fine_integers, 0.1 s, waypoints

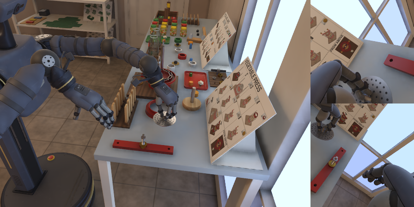R 478 -248 202, 0 0 -100, 100 0 0, 96, tips 15 -12 123, 21 106 124, 4 106 125, -13 107 122, -28 104 102. L 700 -51 87, 1 0 -100, -87 49 0, 6, tips 15 -32 124, 24 -53 125, 6 -54 124, -10 -42 59, -21 -41 53. Base. Camera 730 -795 689, -8 81 -59, 99 13 4
47787,-24835,20224,-22215,-22198,2,9600,1493,-1203,12306,2111,10564,12424,394,10632,12533,-1255,10667,12163,-2815,10435,10223,70035,-5133,8662,-15772,27113,-31,644,1472,-3197,12411,2381,-5275,12517,628,-5408,12447,-1016,-4155,5875,-2141,-4097,5317,0,0,0

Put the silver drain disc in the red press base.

47821,-24759,20274,-22223,-22201,11,9600,1492,-1201,12307,2112,10562,12425,393,10631,12533,-1256,10666,12164,-2815,10434,10224,72314,4779,12039,-15795,27136,33,0,1573,-3996,12217,2277,-4884,12356,617,-5205,12356,-1029,-4271,5607,-2141,-4197,5117,-1,0,15
